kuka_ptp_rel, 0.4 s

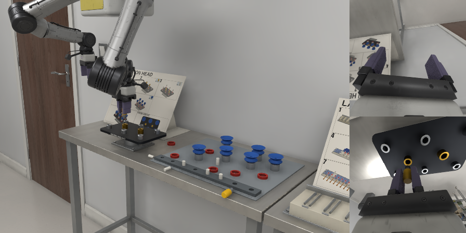R joints -27 2 -61 108 -23 -92 40, 49 61 135, 0 0 -100, 30 -95 0, 19. L joints -66 18 39 130 44 -77 -15, 25 475 232, 0 0 -100, 0 100 0, 94. Torso joints 673. Base. Camera -477 -1253 489, 49 83 -26, 86 -50 1

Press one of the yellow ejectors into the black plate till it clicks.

R: PTP_REL {A1 0.12, A2 0.01, A3 0.23, A4 -0.97, A5 0.18, A6 0.92, A7 0.17}
R: GRIP(0.3)
